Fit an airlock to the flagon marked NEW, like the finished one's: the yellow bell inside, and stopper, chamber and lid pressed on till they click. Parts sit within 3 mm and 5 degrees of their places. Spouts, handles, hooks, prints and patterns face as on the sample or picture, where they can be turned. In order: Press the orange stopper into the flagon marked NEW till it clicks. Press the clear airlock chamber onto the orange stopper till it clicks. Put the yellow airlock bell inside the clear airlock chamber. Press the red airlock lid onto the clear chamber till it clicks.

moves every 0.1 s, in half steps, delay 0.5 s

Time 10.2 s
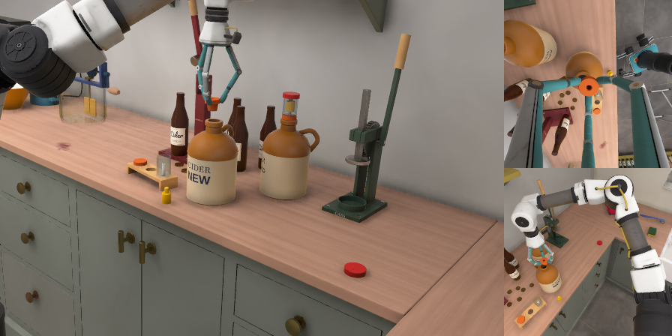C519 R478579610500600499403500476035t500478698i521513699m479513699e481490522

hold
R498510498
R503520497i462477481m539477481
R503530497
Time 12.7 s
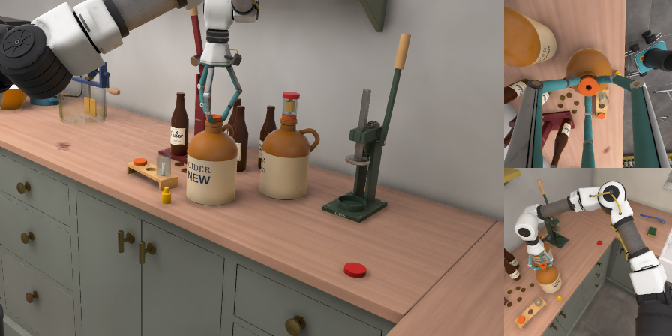C519 R478592613500600501403500476034t500477698i522511698m480512697e483495527

Rm537477483
hold
hold
Rt500515496i480488494m520488494
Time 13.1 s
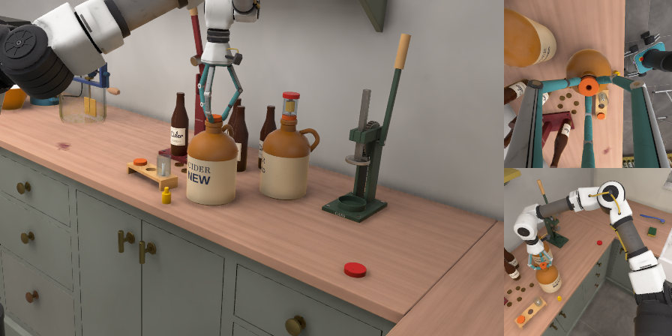C519 R479592613500600500403500476035t500478698i521512698m479513698e483495526

Rt500501500i500500501m500500501
Rt500499500i501500500m499500500
Rt500498500i501500499m499500499
Rt500498500i501500499m499500499
Rt500498500i502501500m499501500
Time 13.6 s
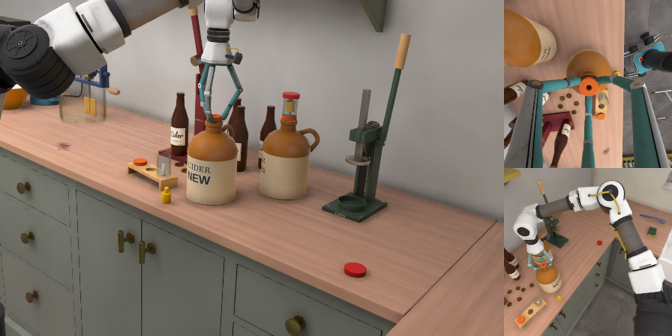C519 R479591613500600500403500476035t500478698i521512698m479513698e483494526

Rt500493500i505503500m495503500
Rt500493501i505503501m494503501
Rt500494501i504502501m496501501
Rt500497501m498500501
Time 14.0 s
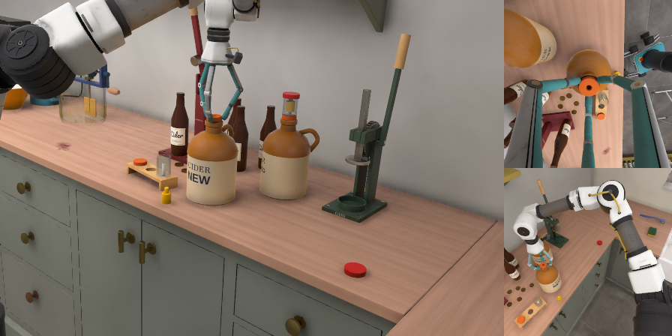C519 R479591613500600500403500476040t500476698i523514699m477515699e483494526

R496496499i501500500
R494494499i501500500
R494492499t500499500
hold
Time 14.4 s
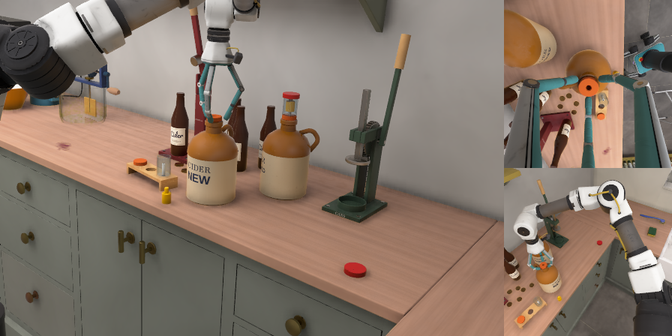C519 R479591613500600500403500476051t500469698i527516699m472517699e483494526

hold
hold
hold
Rt500505500i495497500m505497500
Rt500511500i490495500m510494500
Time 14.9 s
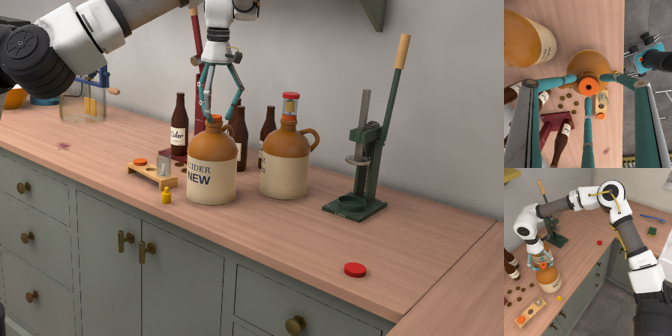C519 R479591613500600500403500476055t500466699i529517699m470517700e482494526

Rt500511500i490494500m511494500
Rt500501500i499499500m501499500
Rt500507498i489494496m512493496
Rt500519493i474485489m526485489
Rt500530489i462478482m539478482
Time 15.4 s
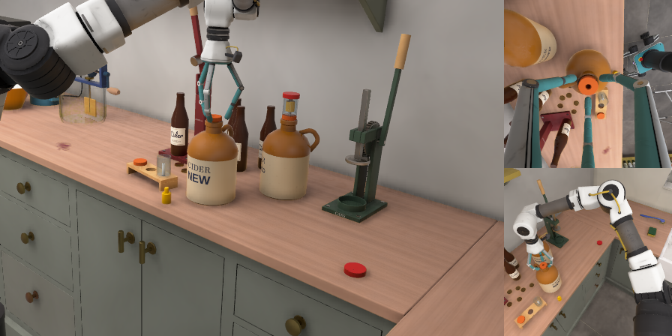C519 R479590613500600500403500476050t500469699i527515699m473516700e482494526

Rm538478482
R496500499i462478483
R496506499t500519494i471483488m529482488
R498512500t500517495i473485490m526483489
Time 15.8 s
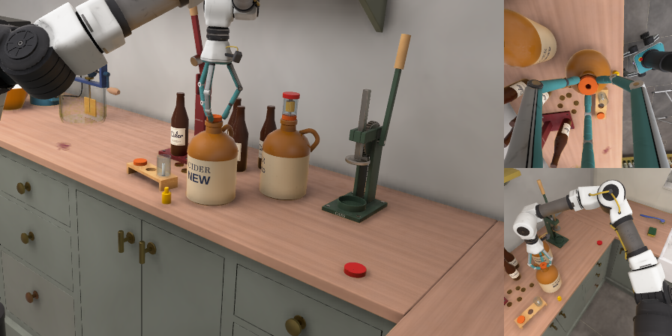C519 R479590613500600500403500476037t500475699i521512699m478512699e482494526

R498518500t500519494i471484489m528482489
R498524500t500523493i467482487m532480487
R498530500t500526491i464480484m535479484
R498532500t500528490i463479483m537478483
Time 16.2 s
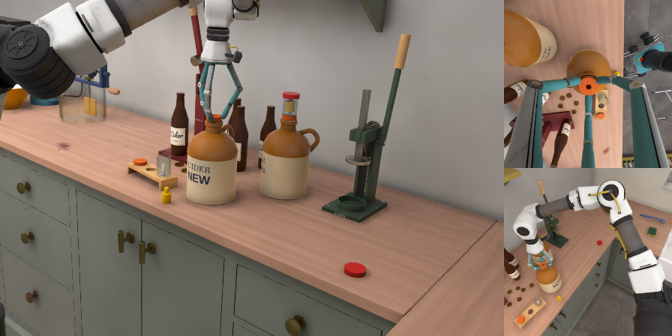C519 R479591613500600500403500476035t500477698i521512698m479513699e482494526

hold
hold
hold
R500522498
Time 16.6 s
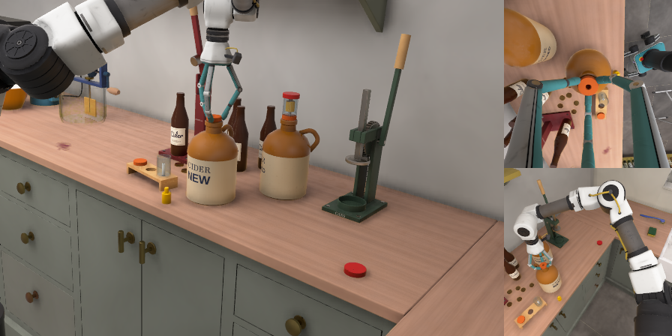C519 R478591613500600501403501476035t500477698i521512698m480512698e482494527

R500512498e509514496
R500502498
R500492498
R500488498
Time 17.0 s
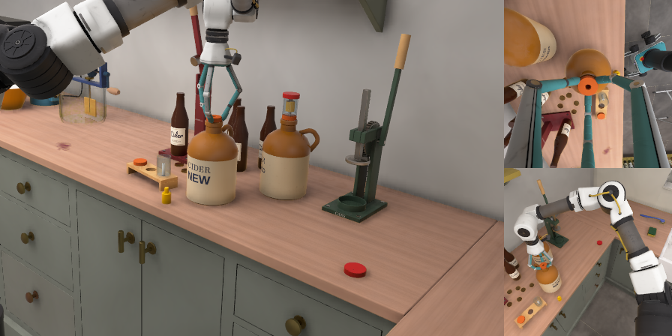C519 R478592613501600501403501476034t500476697i521511697m480511698e482495527

hold
hold
hold
hold
hold
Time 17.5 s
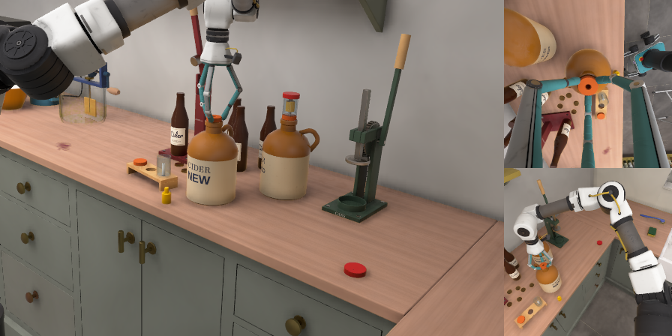C519 R478591613500600500403500476034t500477697i521511698m480512698e483495527

Rt500514496i480488493m520488493
Rt500501500i500500501m500500501
R498492500t500499500i501500500m499500500
Rt500498500i501500500m499500500
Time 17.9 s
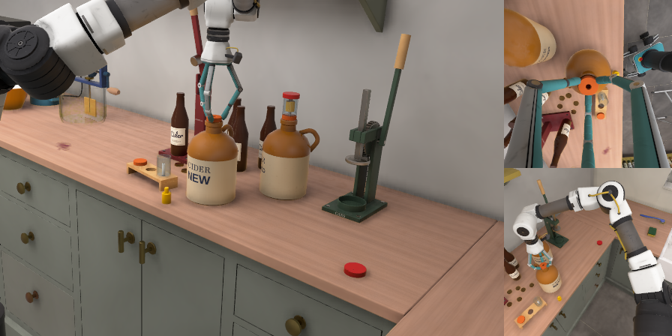C519 R479591613500600500403500476034t500477697i521512698m480512698e483495526

Rt500498500i501500499m499500499
Rt500498500i501501499m499500499
Rt500493501i506504500m493503500
Rt500492501i507504500
Ri505503501
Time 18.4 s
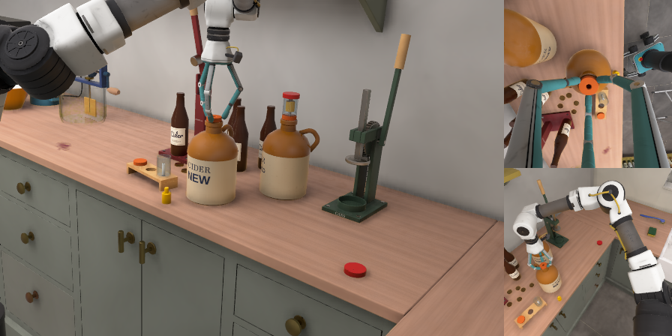C519 R479591613500600500403500476039t500476698i523513699m477514699e483495526

Rt500497501
R497492497t500498501
R497480497500498500500m499501500
R493464503
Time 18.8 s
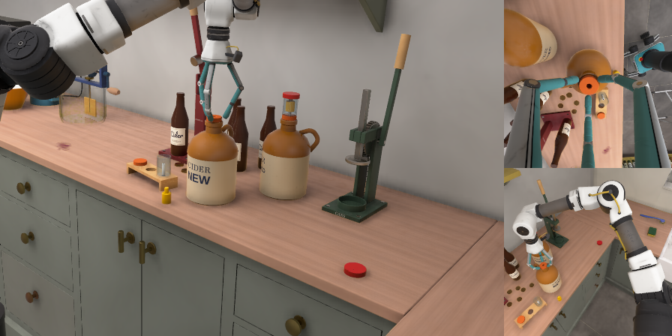C519 R479590613500600500403500476049t500470698i527516699m473516699e483495526

R487452513500496500500
R471458530500494500500
R451482553500494500500
R430514564500494500500
R411544566500494500500e469518581
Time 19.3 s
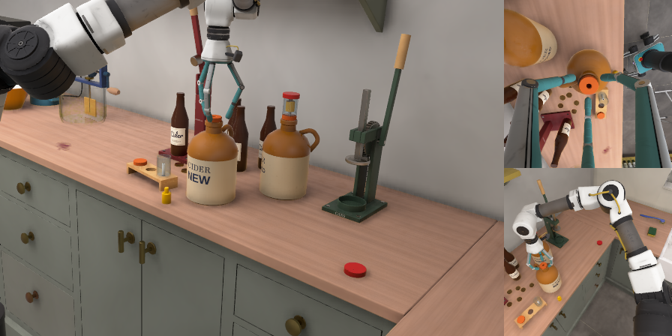C519 R479589613500600500403500476057t500465700i531518699m470517699e483494526

R399568555500494500500e483538576
R393582539500494500500e486544569
R394590523502494500500e489540559
R402590508502494500500
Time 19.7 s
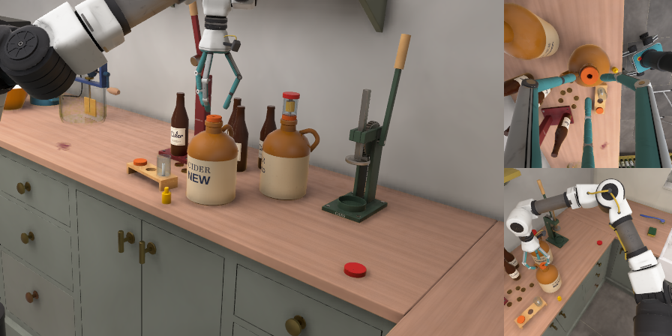C519 R476584617500600500404500473058t500465700i531518699m470518699e480492529

R413586497
R427580489
R443572487
R460562487
